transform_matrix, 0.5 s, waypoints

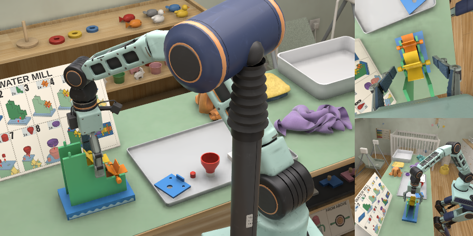R 455 363 133, 0 0 -100, -99 -11 0, 114. Base. Camera -823 464 1070, 81 -22 -54, -29 -96 -3
matrix: 0.110 -0.994 0.002 0.455 -0.994 -0.110 0.001 0.363 -0.001 -0.002 -1.000 0.133; gripper: 0.114
base: 0.000 0.000 0.000

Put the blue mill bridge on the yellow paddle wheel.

matrix: -0.003 -1.000 0.003 0.453 -1.000 0.003 0.002 0.351 -0.002 -0.003 -1.000 0.191
